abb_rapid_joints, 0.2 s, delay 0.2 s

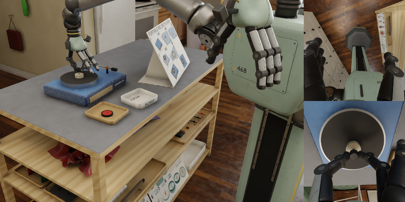R joints -33 126 -11 66 -57 49 -31, 426 -712 124, -2 4 -100, -48 88 4, 13, tips 0 -17 144, 23 90 139, 0 13 146, -23 90 139. L joints 161 24 -117 109 -77 61 -103, 394 115 380, 0 0 -100, 0 -100 0, 126, tips 0 76 145, 23 -74 147, 0 -74 147, -23 -74 147. Torso joints 692. Camera 860 457 573, -53 -72 -45, -82 58 3
T_ROB_R: MoveAbsJ [-32.9,126.4,-10.9,65.5,-56.5,48.8,-31.1], vmax, fine, tool0;
T_ROB_R: g_MoveTo 12.8;
T_ROB_R: Set_thumb [0.0,-17.3,144.0];
T_ROB_R: Set_index [23.0,89.8,139.4];
T_ROB_R: Set_middle [0.0,13.2,145.7];
T_ROB_R: Set_ring [-23.0,89.8,139.4];
T_ROB_L: MoveAbsJ [160.6,24.0,-116.9,109.4,-77.3,61.2,-103.5], vmax, fine, tool0;
T_ROB_L: g_MoveTo 126.1;
T_ROB_L: Set_thumb [0.0,75.7,144.9];
T_ROB_L: Set_index [23.0,-74.0,146.6];
T_ROB_L: Set_middle [0.0,-74.0,146.6];
T_ROB_L: Set_ring [-23.0,-74.0,146.6];
Set_torso [692.4];

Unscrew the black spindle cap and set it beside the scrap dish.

T_ROB_R: MoveAbsJ [-32.3,127.8,-11.8,64.8,-57.4,50.7,-31.9], vmax, fine, tool0;
T_ROB_R: g_MoveTo 0.0;
T_ROB_R: Set_thumb [0.0,6.3,131.9];
T_ROB_R: Set_index [23.0,86.8,141.4];
T_ROB_R: Set_middle [0.0,-21.3,124.7];
T_ROB_R: Set_ring [-23.0,86.8,141.5];
T_ROB_L: MoveAbsJ [160.5,23.9,-116.9,109.3,-77.3,61.2,-103.5], vmax, fine, tool0;
